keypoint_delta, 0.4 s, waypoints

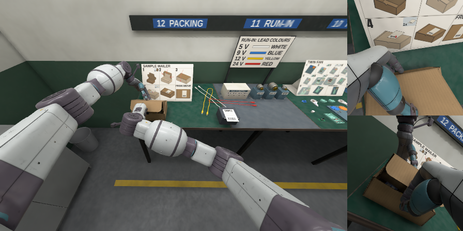R -196 550 525, 3 91 40, 6 -41 91, 0, tips 21 48 153, 25 65 155, 9 54 85. L -191 535 693, 53 59 -61, -4 -70 -71, 64, tips 21 -1 153, 21 -116 155, 9 -54 93. Base. Head 0 46. Camera 647, 0 72 70, 100 0 0

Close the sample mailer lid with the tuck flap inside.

R502498522497509469498511479t500504499i500497499m500500500 L500501500501503503500497497t499500500i500500500m500500499
